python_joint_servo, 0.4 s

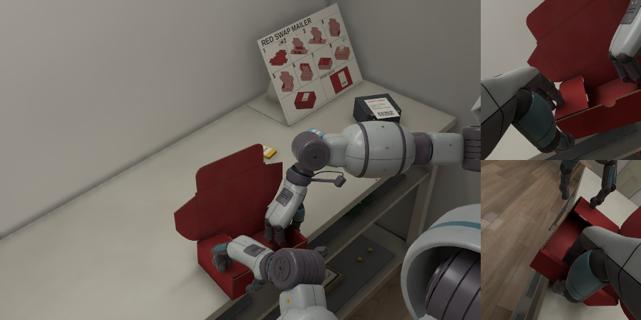R joints 73 40 -61 103 74 -70 -35, 636 -74 22, -1 -13 -99, 8 99 -13, 3, tips 21 41 153, 28 65 153, 6 65 153. L joints 27 23 -23 133 -8 -75 35, 605 135 79, 33 0 -94, -94 -3 -33, 60, tips 22 -17 154, 31 -98 155, 6 -99 154. Torso joints 444. Base. Camera -90 835 1154, 56 -57 -60, -71 -70 0
right.servo_j([1.268, 0.697, -1.060, 1.793, 1.298, -1.220, -0.602])
right.gripper.move(0.003)
right.move_thumb(0.021, 0.041, 0.153)
right.move_index(0.028, 0.065, 0.153)
right.move_middle(0.006, 0.065, 0.153)
left.servo_j([0.471, 0.407, -0.405, 2.317, -0.137, -1.302, 0.616])
left.gripper.move(0.060)
left.move_thumb(0.022, -0.017, 0.154)
left.move_index(0.031, -0.098, 0.155)
left.move_middle(0.006, -0.099, 0.154)
torso.move(0.444)
base.move(0.000, 0.000, 0.000)

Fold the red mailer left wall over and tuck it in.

right.servo_j([1.261, 0.695, -1.068, 1.779, 1.290, -1.213, -0.618])
right.gripper.move(0.000)
right.move_thumb(0.025, 0.071, 0.142)
right.move_index(0.029, 0.051, 0.147)
right.move_middle(0.006, 0.060, 0.150)
left.servo_j([0.463, 0.520, -0.303, 2.260, 0.256, -1.074, 0.220])
left.move_index(0.031, -0.097, 0.155)
left.move_middle(0.005, -0.099, 0.155)
torso.move(0.443)
